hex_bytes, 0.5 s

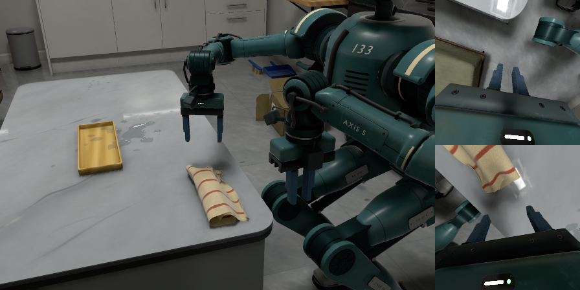R -49 502 1065, 0 100 0, -99 0 11, 78. L 146 450 687, 1 100 0, 93 -1 36, 21. Base. Camera 589, -1 44 90, 100 2 0

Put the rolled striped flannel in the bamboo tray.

8008008008008008004AE800800800800800800CF37EF776B58
